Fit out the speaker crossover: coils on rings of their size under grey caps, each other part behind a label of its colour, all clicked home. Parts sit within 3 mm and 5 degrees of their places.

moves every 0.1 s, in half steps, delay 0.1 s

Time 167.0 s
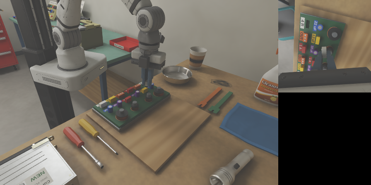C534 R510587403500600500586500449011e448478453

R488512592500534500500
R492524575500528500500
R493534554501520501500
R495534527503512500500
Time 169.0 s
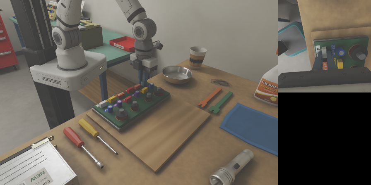C534 R508600420501600501572500430011e451477457

R499528499499500501500
hold
hold
R499516499
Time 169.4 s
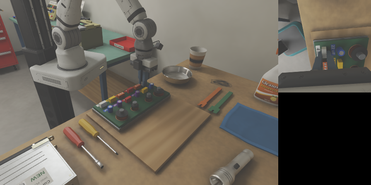C534 R508600420501600500572500430011e451477457

R499504499
R499502499
R499500499499500501510
hold
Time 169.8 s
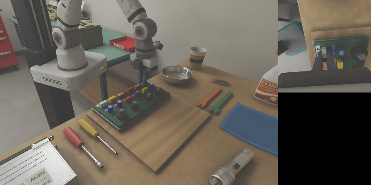C534 R508600420500600500572500430011e450477458

hold
hold
R500498500
R500488500
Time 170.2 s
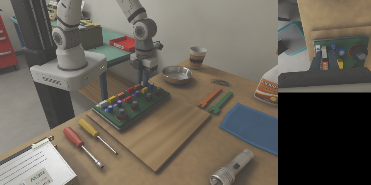C534 R508600420500600500572500430021e450477458

R500476500
R500456500
R497438500500500500540
R483424497500500500540
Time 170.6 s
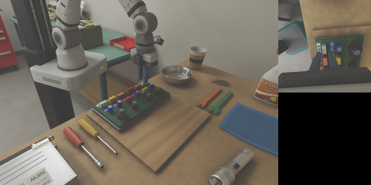C534 R508591420500600500572500430021e446475461

R465424492500500500540
R438444488500500500540
R417470483500500500540
R406484480501500501533
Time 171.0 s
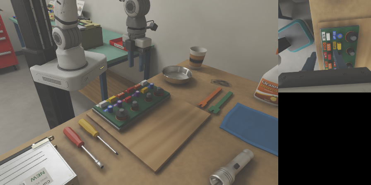C534 R495579417500600500572499430055e433470466

R404486481
R404488481
R406488480
R414490483
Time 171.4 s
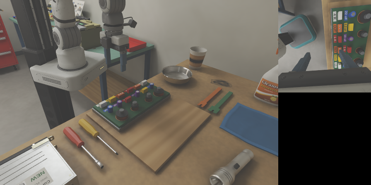C534 R475576413500600500572500430079e422467472

R428492486
R451494489
R469496494
R486498497
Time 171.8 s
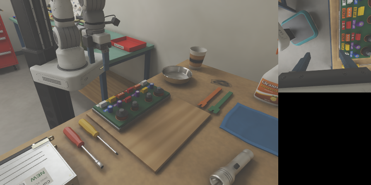C534 R464574411500600500572500430079e417466475

hold
hold
hold
hold
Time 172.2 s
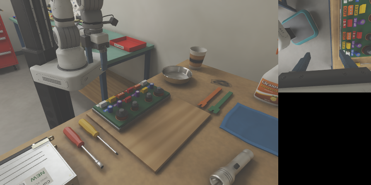C534 R463574411500600500572500430079e417466476

hold
hold
hold
hold
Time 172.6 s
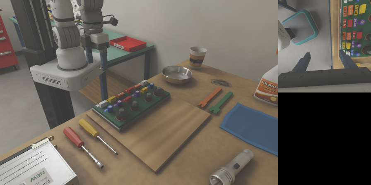C534 R463574411500600500572500430079e417466476

done
